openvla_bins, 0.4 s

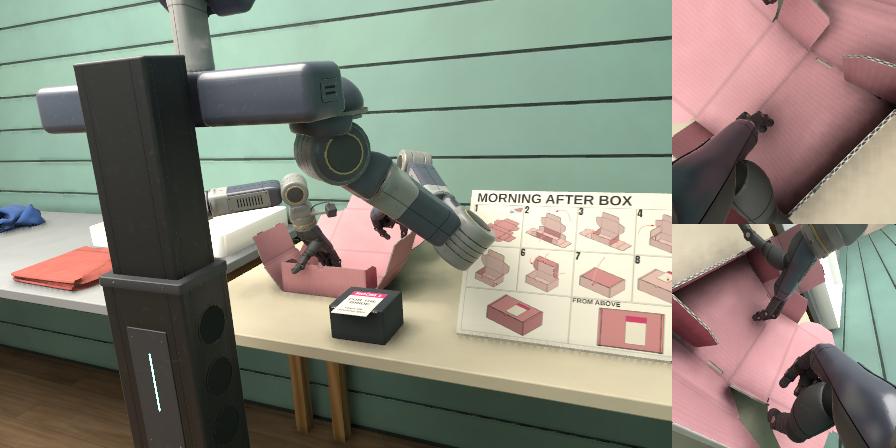R 150 29 1484, 37 73 58, -84 0 54, 17, tips 15 24 124, 16 69 126, 7 44 74, -10 40 66, -21 39 60. L -51 137 1479, -16 99 -4, -62 -13 -78, 96, tips 15 36 106, 21 -130 107, 4 -130 108, -12 -131 104, -31 -125 84. Base. Camera 532, -8 -96 -25

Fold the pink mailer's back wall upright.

132 153 139 128 124 127 45 128 128 128 128 128 128 128 128 128 128 128 128 128 128 128 128 128 128 128 128 128 255 128 128 127 128 128 128 128 128 128 128 128 128 128 128 128 128 128 128
